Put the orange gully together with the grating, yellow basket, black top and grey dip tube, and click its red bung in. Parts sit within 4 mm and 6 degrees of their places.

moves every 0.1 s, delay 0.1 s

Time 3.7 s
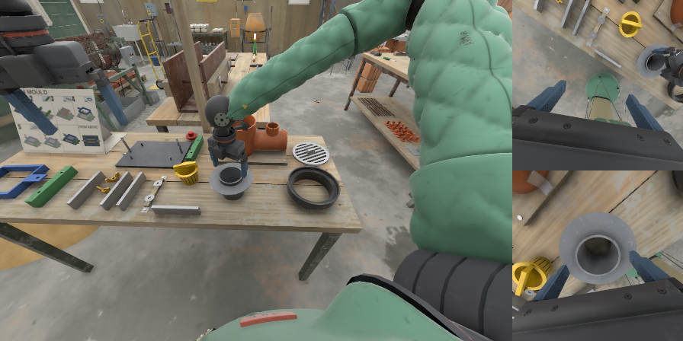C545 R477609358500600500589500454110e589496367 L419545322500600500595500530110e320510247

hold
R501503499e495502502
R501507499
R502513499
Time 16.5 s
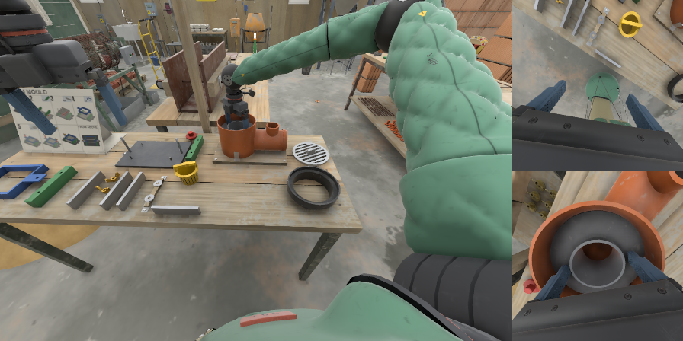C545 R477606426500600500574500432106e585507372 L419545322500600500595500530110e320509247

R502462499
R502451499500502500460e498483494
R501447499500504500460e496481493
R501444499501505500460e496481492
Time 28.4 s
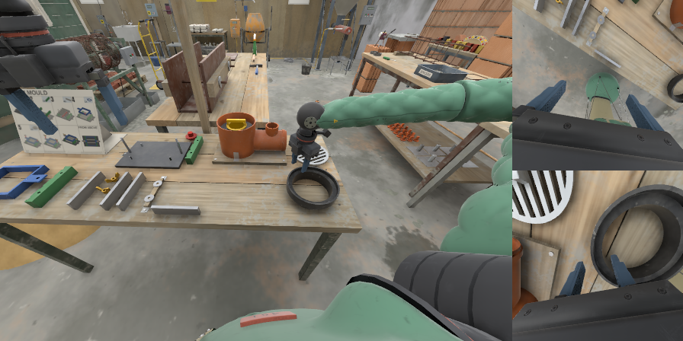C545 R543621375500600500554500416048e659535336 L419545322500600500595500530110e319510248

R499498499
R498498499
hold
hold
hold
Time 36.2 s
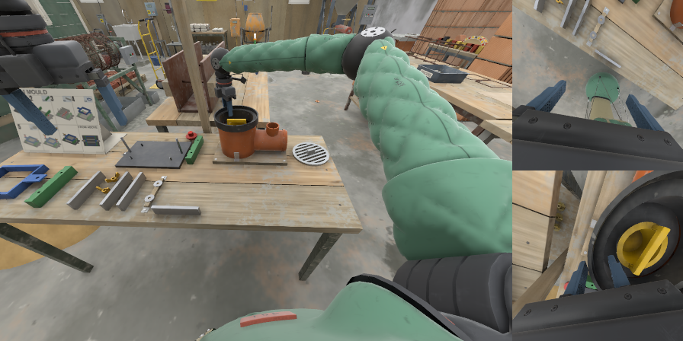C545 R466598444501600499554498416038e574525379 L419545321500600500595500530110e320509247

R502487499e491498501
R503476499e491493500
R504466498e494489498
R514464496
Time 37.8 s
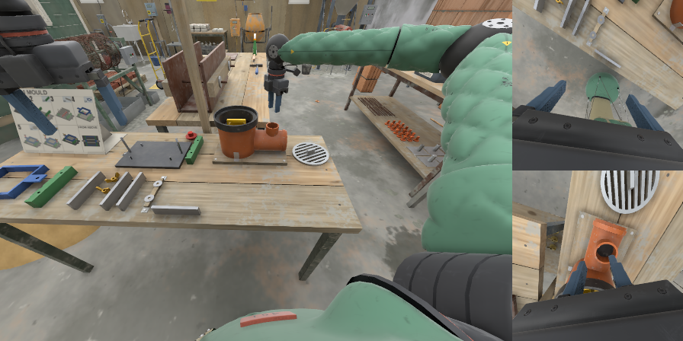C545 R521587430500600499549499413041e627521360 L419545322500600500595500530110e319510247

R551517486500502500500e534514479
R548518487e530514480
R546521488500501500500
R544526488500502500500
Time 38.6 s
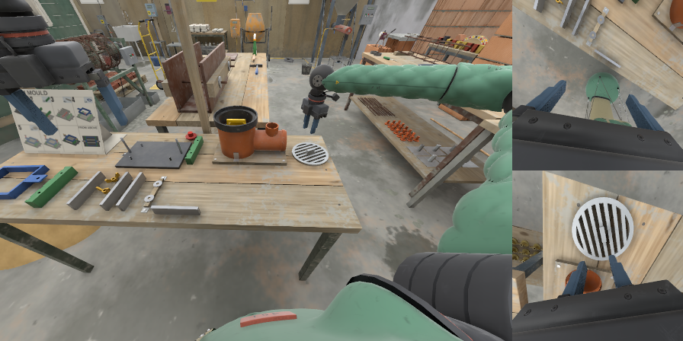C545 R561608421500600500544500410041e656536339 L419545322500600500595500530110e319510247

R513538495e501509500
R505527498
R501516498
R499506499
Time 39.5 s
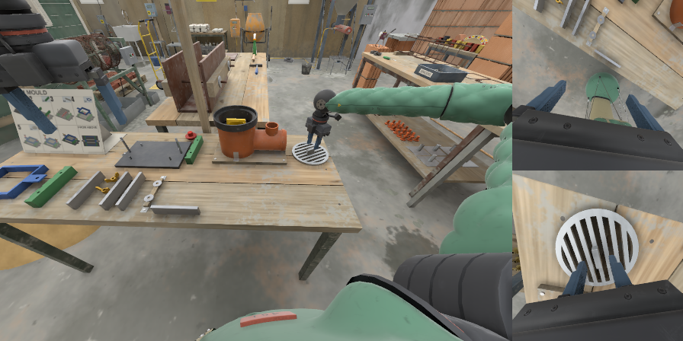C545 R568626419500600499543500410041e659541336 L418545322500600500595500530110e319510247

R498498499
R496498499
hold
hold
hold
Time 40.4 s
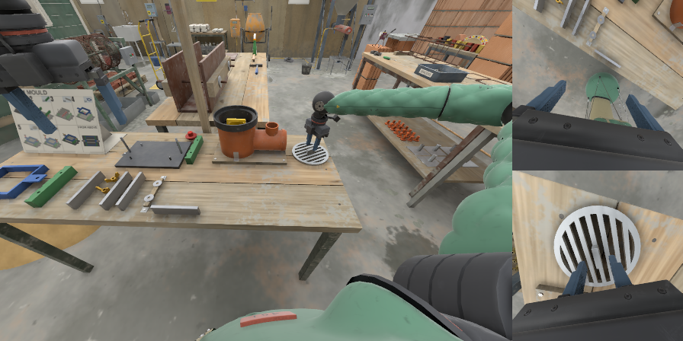C545 R567628419500600500543500410041e659541337 L418545322500600500595500530110e319510247

R499516499
R499509499
R500503498
R500500498
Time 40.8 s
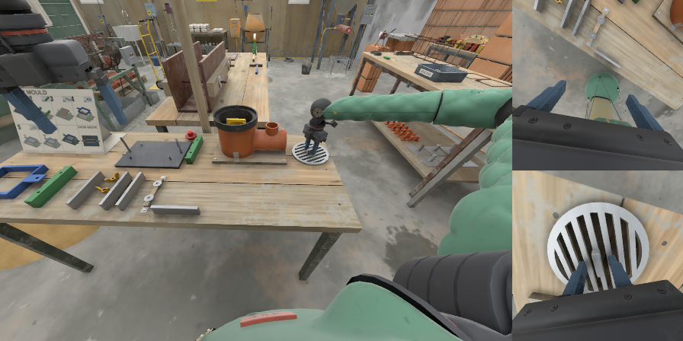C545 R566635419500600499543500410041e658543338 L418545322500600500595500530110e319510247

hold
R499498499501500500460
hold
hold
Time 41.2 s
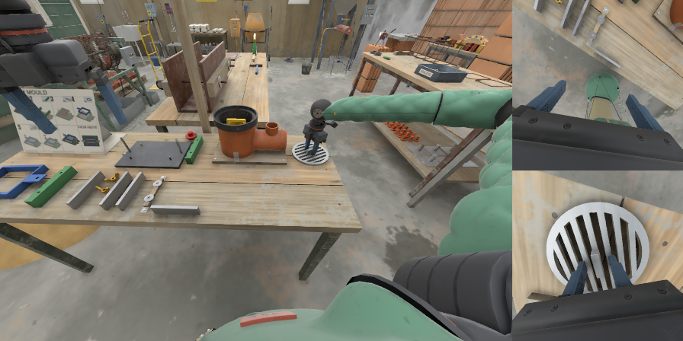C545 R567635419500600500543500410041e658544338 L418545322500600500595500530110e319510247

hold
hold
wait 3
R500490499
R500480499
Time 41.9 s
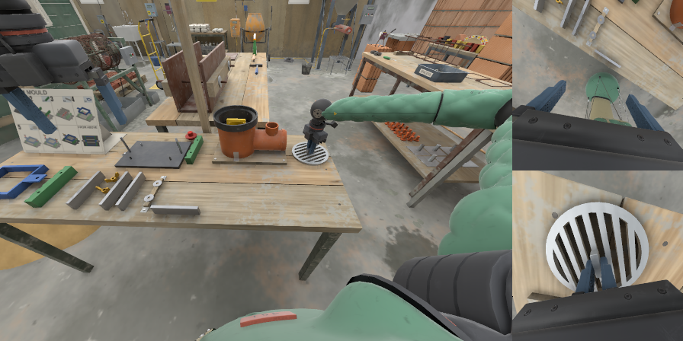C545 R567635419500600500543500410013e658544338 L418545322500600500595500530110e319510247

R499464499500501500500e498489501
R499450498500502500500e498485500
R498440499500504500500e499485499
R497441499500506499500e497486501
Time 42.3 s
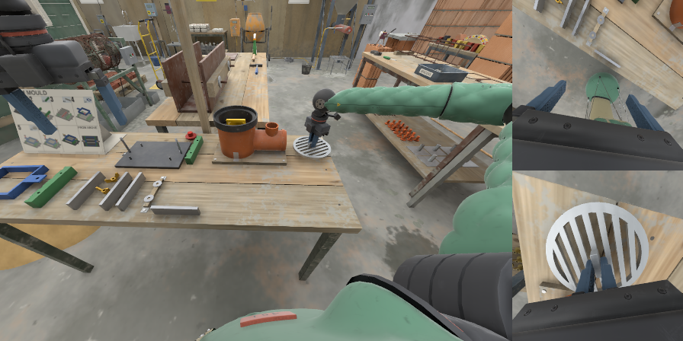C545 R566623419500600500542500409013e659540336 L418545322500600500595500530110e319510247

R490441500500506500500e492483506
R481444501500506500500e486481512
R470450502500507500500e477478520
R460458502500507500500
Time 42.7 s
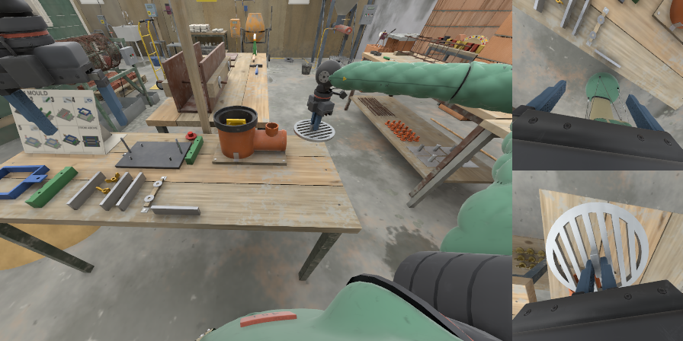C545 R562599419500600500534500406013e658534336 L418545322500600500595500530110e319510247

R452467503500506500500
R448474503500506500500
R445480503501507500500e458481532
R444482503501507500500e455479531
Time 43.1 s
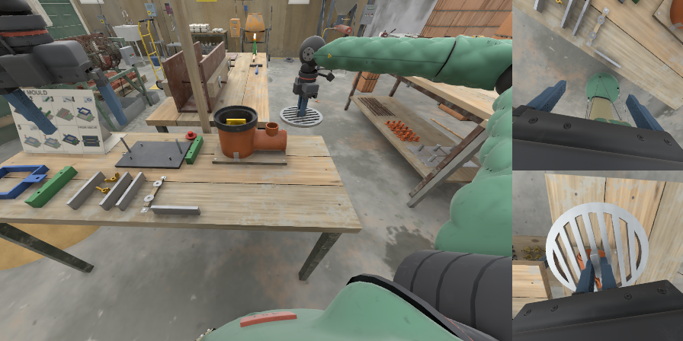C545 R544585421500600499524499403013e646525346 L418545322500600500595500530110e319510247

R446482503500506500500e454482529
R446483503500506500500e453486528
R444484503500507500500e450486527
R445485503501507500500e449486525
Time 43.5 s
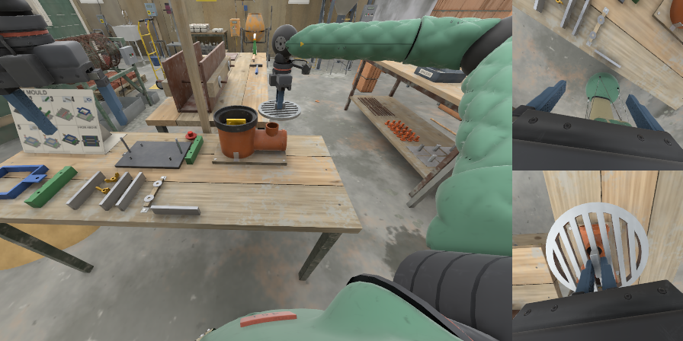C545 R520578422500600500514500401013e628517357 L419545322500600500595500530110e319510247

R445487503501506500500e449489523
R444489503500506500500e445491523
R445494503500506500500e445495521
R447499504501505500500e447499519
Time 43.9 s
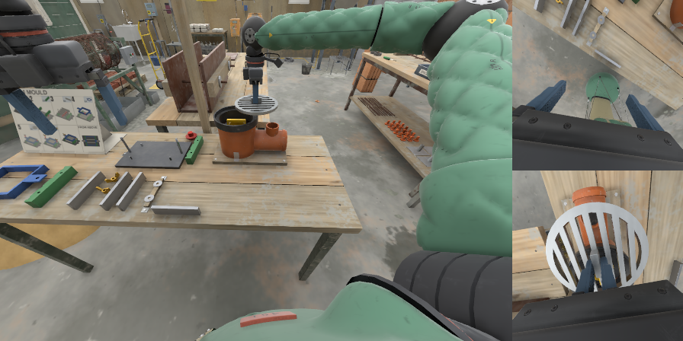C545 R496574424500600499504499400013e608511366 L419545322500600500595500530110e320510247

R459510503501504501500e456506517
R471518501e467510514
R488517500e481510509
R499509500500500500500
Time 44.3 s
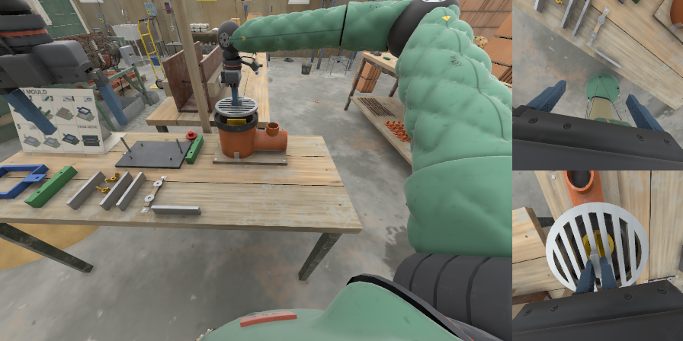C545 R477579425500600500498500400013e592511371 L419545321500600500595500530110e320510247

R503503499
hold
hold
hold
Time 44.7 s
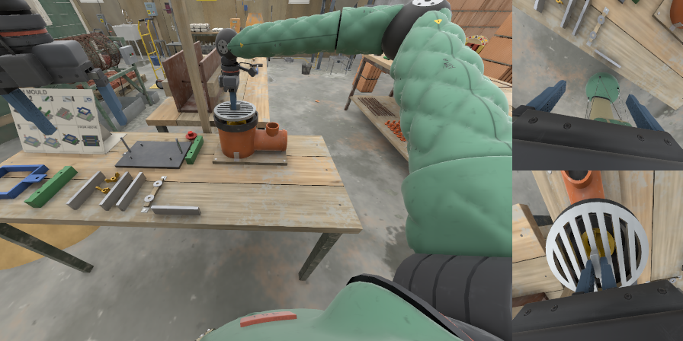C545 R476582425500600500498500400013e591512372 L419545321500600500595500530110e320509247

hold
hold
hold
R504498500
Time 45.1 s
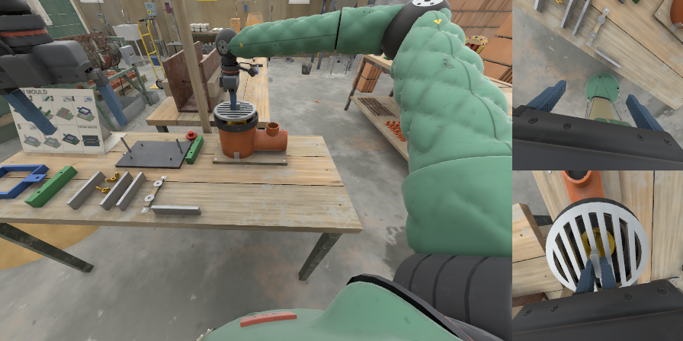C545 R476582425500600500498500400013e591512372 L419545321500600500595500530110e320510247

hold
hold
hold
R500499499
R500503499
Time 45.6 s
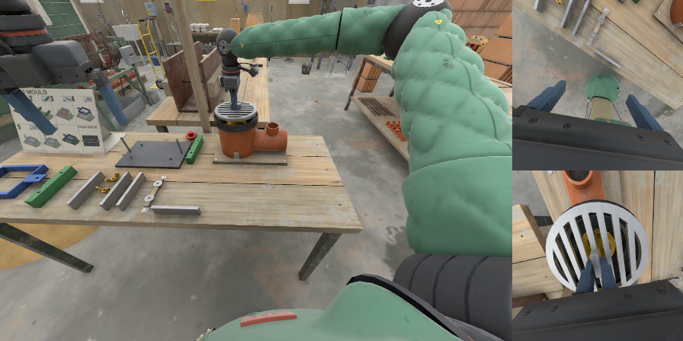C545 R477582426500600500498500400013e591512372 L419545321500600500595500530110e320510247

R501510499
R501514499
R501511499
R501506499
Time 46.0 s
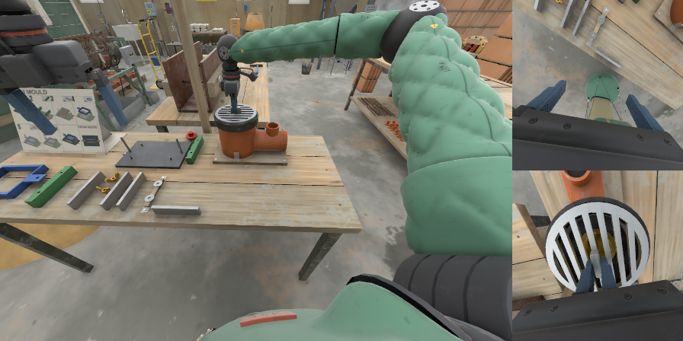C545 R476587426500600500498500400013e591514373 L419545321500600500595500530110e320510247

hold
R502498498
hold
R501498499
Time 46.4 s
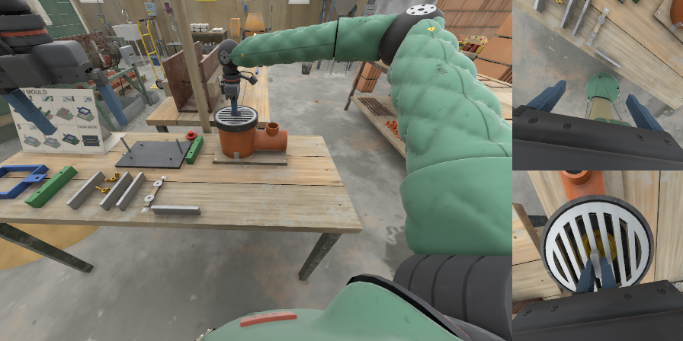C545 R476589426500600500498500400013e591515373 L419545321500600500595500530110e320510247

hold
hold
R501499499500500500517
hold
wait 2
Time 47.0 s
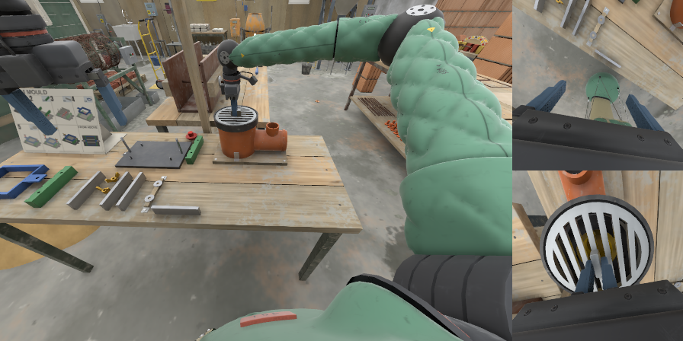C545 R476589426500600500498500400025e591515373 L419545321500600500595500530110e320510247

hold
hold
R502495499
R502488499
R499478499
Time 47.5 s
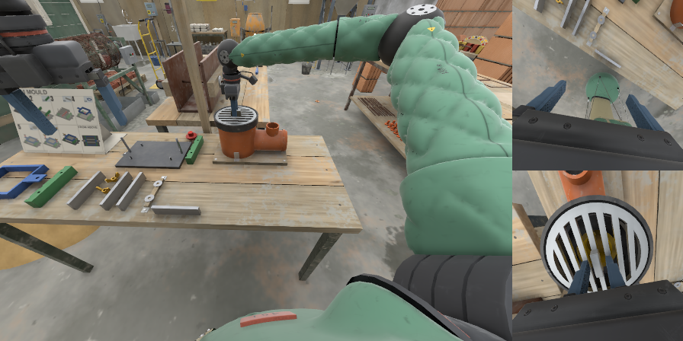C545 R476588425500600500498500400030e591515373 L419545321500600500595500530110e320510247

R494470499
R482472499500498500524e476491503
R466482498500495500500e462495507
R454495497500492500500e451502510
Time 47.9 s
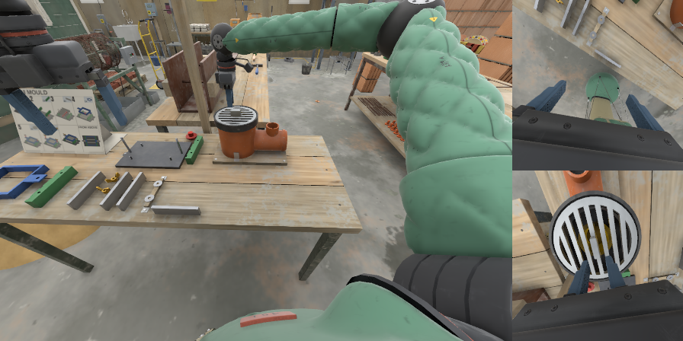C545 R471578426500600500500500400030e587511373 L419545322500600500595500530110e319510247

R447504497500491500500
R448508498501491500500
R448510499501490501500
R451512501500490501500
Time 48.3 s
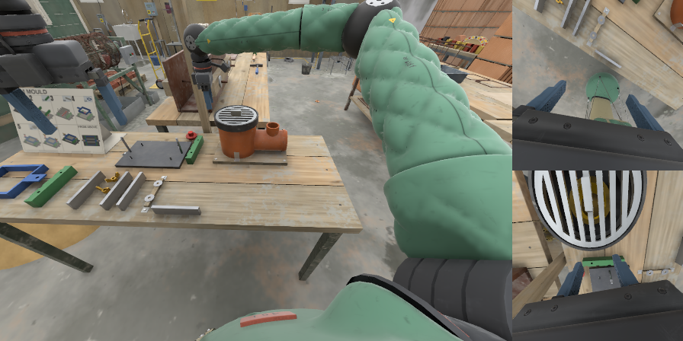C545 R448580424501600500513500401054e568511376 L419545322500600500595500530110e320509247

R450514504500490501500e440520506
R453518510501490500500e440521503
R455521516501490500500e439527501
R462525523500490500500e441534500
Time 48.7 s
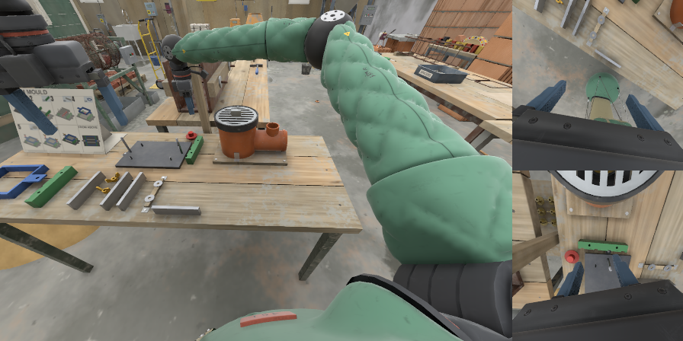C545 R427588428501600500528500404054e546517378 L419545321500600500595500530110e320509247

R470528530500490501500e445536498
R478530536501491501500
R484532538501491501500
R488535535501490500500
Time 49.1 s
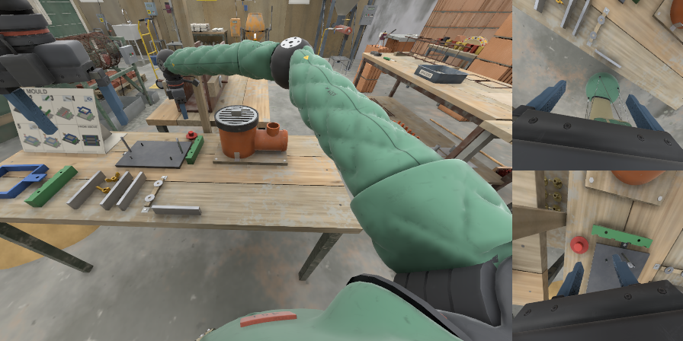C545 R414600441500600499542499409054e526529377 L420545321500600500595500530110e321509247

R490541531501490500500
R493541522501493500500
R498538512501496500500
R502529504
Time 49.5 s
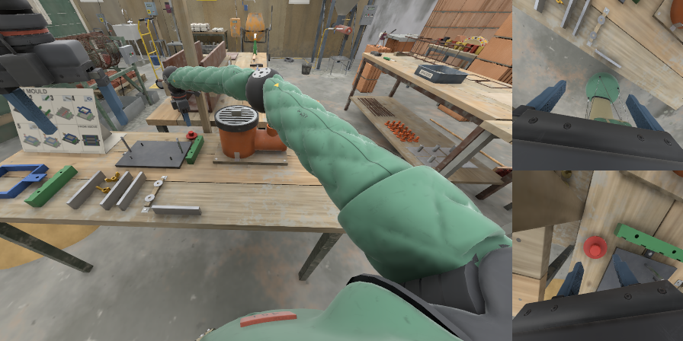C545 R409618453501600499552499415054e509545373 L420545321500600500595500530110e321509247

R504517501501499501500
R503506499
hold
hold
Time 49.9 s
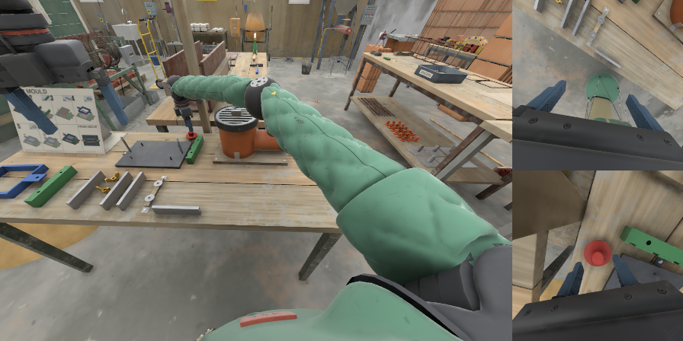C545 R409625453500600500554500416054e507551373 L420545321500600500595500530110e321509247

hold
R502499499
R502501499
R502504498
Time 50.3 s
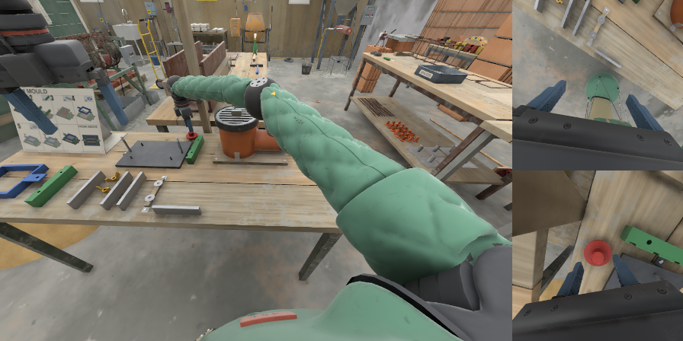C545 R409625454500600500554500416054e507551373 L420545321500600500595500530110e321509247

R502510498
R501517498
R501519498
R501515498
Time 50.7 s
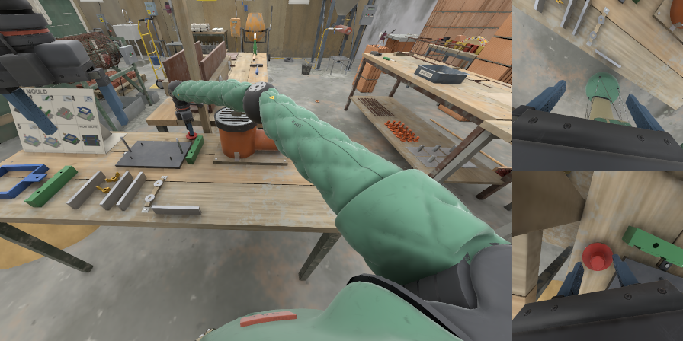C545 R409631453500600500554500416054e506554372 L420545321500600500595500530110e321509247

R502507498
hold
hold
R502498498
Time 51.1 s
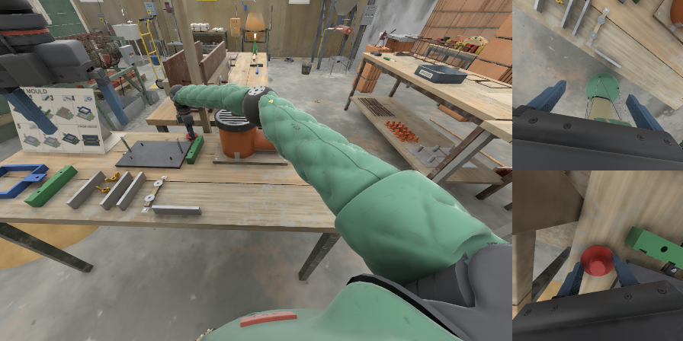C545 R409634453500600500554500416054e506556372 L420545321500600500595500530110e321509247

R502499498501500500460
R502499498501500500460
R502498499500500500460
R502497499500500500466
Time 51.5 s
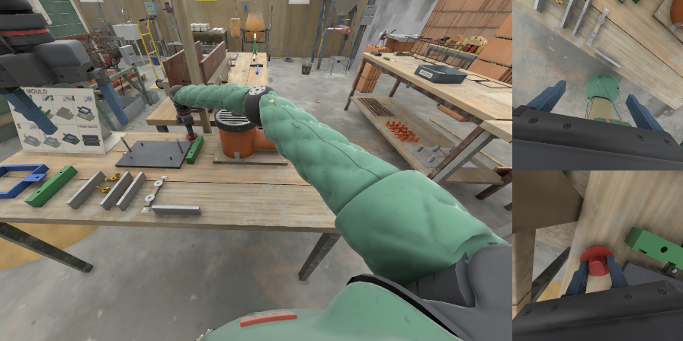C545 R409635453500600500554500416027e506556372 L420545321500600500595500530110e321509247

hold
R502498498500500500500
hold
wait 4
R502490499
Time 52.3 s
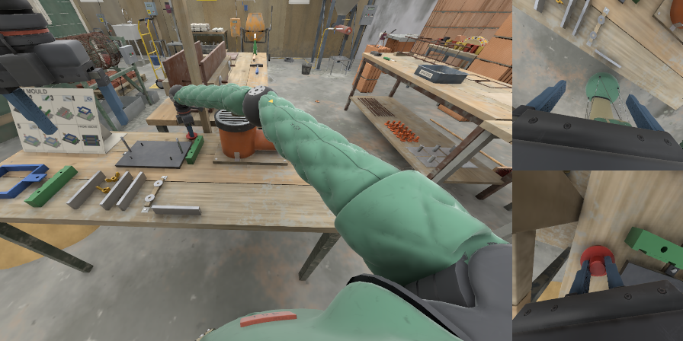C545 R409635453500600500554500416026e506556372 L420545321500600500595500530110e321509247

R502480499
R502464498
R502451497
R504442495
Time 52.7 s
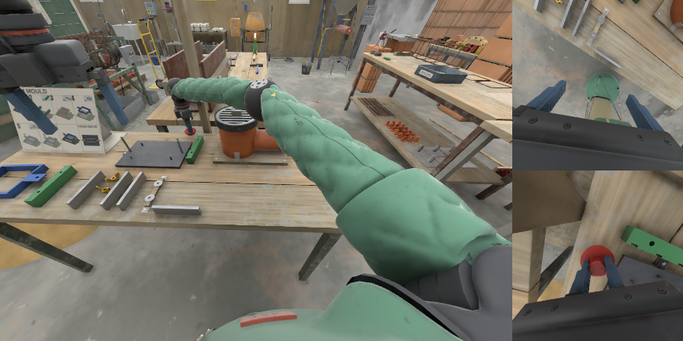C545 R409624453500600500554500416026e507552373 L420545321500600500595500530110e321509247

R506442493
R508444489
R511446484e509472499
R517449477
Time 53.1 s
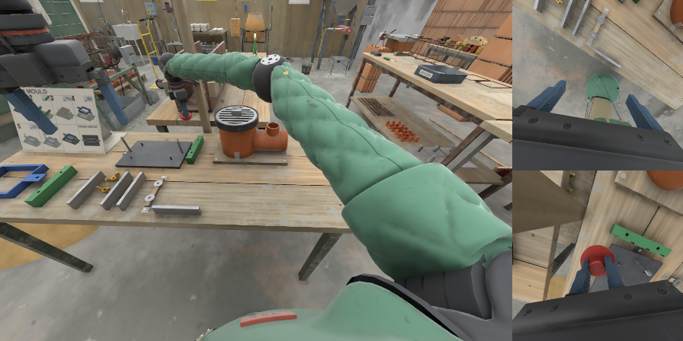C545 R411600450500600501554500416026e513538374 L420545321500600500595500530110e321509247

R521453470
R527460466
R533465465
R541471469
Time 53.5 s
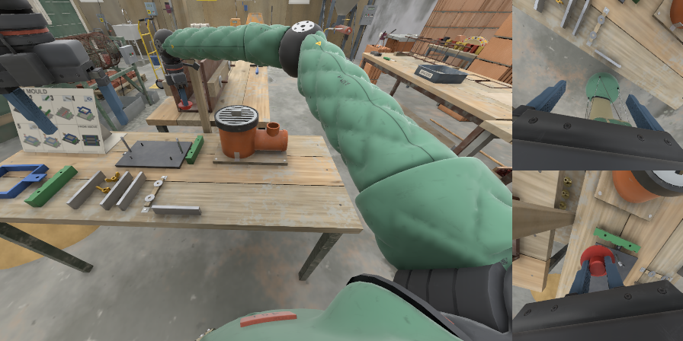C545 R420582437500600501554501416026e531522376 L420545321500600500595500530110e321509247

R547475475
R552481481e547489500
R555486486e547492499
R557489489e548497498
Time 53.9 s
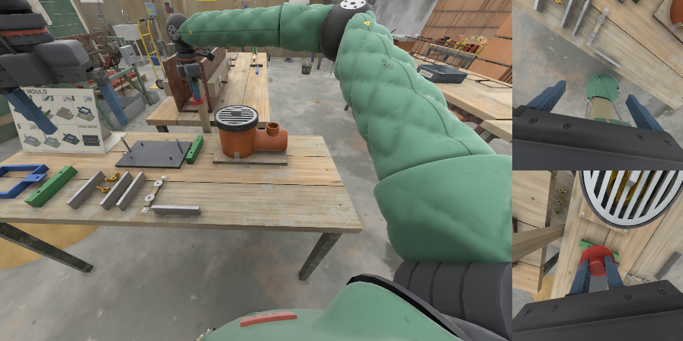C545 R440572428500600501554501416026e554513376 L419545321500600500595500530110e320509247

R558491492e548500497
R559493494e548502495
R558495496e546504494
R560496498e546506492
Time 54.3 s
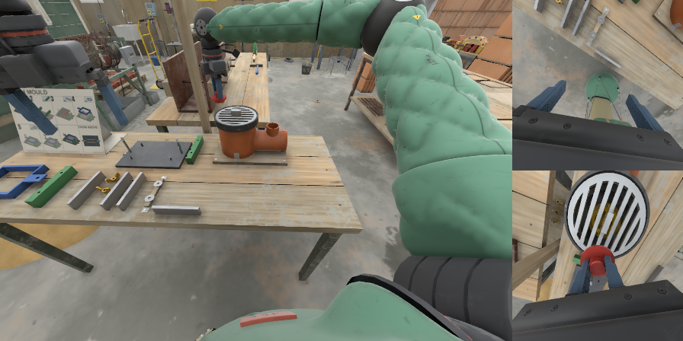C545 R464570425500600501554501416026e578510374 L419545321500600500595500530110e320509247

R560495499e545505490
R558497498
R558497498
R559499498
